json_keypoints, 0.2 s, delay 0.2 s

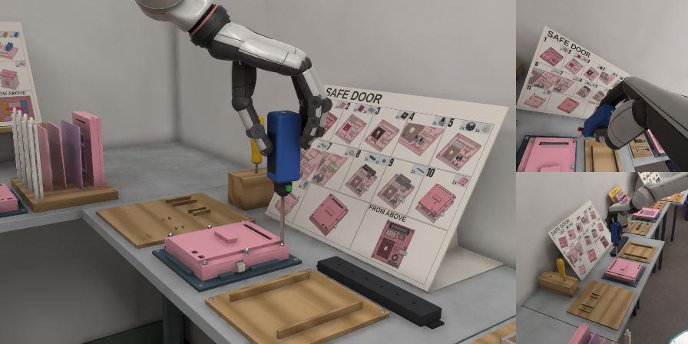R 234 -612 202, 6 -18 -98, 16 -97 19, 37, tips 13 37 176, 30 92 177, 7 98 178, -18 91 173, -40 94 155. Base. Camera -609 -557 362, 97 -2 -25, -2 -100 1
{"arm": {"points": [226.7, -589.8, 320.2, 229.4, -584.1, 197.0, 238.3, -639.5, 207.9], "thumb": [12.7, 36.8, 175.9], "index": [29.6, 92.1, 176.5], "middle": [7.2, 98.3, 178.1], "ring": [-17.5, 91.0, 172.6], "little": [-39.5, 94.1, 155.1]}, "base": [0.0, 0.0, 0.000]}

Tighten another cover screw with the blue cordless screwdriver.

{"arm": {"points": [221.5, -592.2, 320.6, 225.6, -592.9, 198.8, 237.3, -632.8, 206.7], "thumb": [34.2, 68.9, 166.8], "index": [29.2, 80.4, 173.1], "middle": [6.5, 83.2, 172.9], "little": [-39.4, 94.0, 155.0]}, "base": [-0.1, 0.0, 0.000]}
